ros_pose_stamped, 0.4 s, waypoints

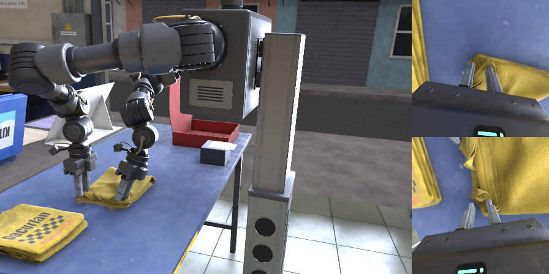R 333 165 836, 28 27 -92, 5 -96 -26, 26. L 473 174 835, 0 0 -100, 5 -100 0, 26. Base. Camera -223 999 1331, 31 -91 -28, -94 -33 4
right_pose: {position: {x: 0.3332, y: 0.1649, z: 0.8362}, orientation: {x: -0.980, y: -0.005, z: -0.146, w: 0.135}}
right_gripper: {position: 0.0264}
left_pose: {position: {x: 0.4735, y: 0.1742, z: 0.8352}, orientation: {x: -1.000, y: -0.025, z: 0.000, w: 0.002}}
left_gripper: {position: 0.0257}
base: {forward: 0.0000, left: 0.0000, turn_left: 0.000}

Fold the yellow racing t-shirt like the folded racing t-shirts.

right_pose: {position: {x: 0.3313, y: 0.1876, z: 0.8420}, orientation: {x: -0.973, y: 0.004, z: -0.148, w: 0.179}}
left_pose: {position: {x: 0.4709, y: 0.1966, z: 0.8403}, orientation: {x: -0.997, y: -0.025, z: -0.001, w: 0.067}}
